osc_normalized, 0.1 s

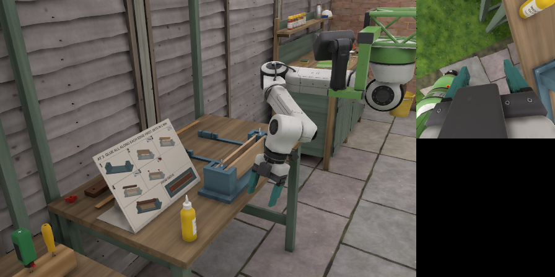R 597 378 184, 21 20 -96, 96 -25 16, 72. Base. Camera 220 1288 800, 48 -78 -39, -86 -51 -4

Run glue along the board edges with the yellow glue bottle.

[0.151, 0.029, -0.066, 0.153, -0.083, -0.100, -1.00, 0.000, 0.000, 0.000]
